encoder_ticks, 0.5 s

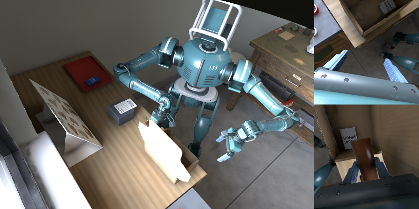R joints 87 30 -85 105 77 -97 6, 463 -107 981, 18 -11 -98, 91 -37 21, 44. L joints 73 60 -63 108 96 -86 -29, 453 227 1012, 9 -35 -93, -97 -26 0, 100. Torso joints 400. Base. Camera 1155 64 1957, -65 -17 -74, -37 92 11
3043,2390,1079,3244,2923,939,2117,44,2877,2735,1336,3275,3141,1067,1718,100,400,0,0,2048

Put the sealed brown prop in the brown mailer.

3039,2080,1053,2819,2889,1001,2011,34,2879,2734,1338,3274,3144,1065,1719,100,397,0,0,2048
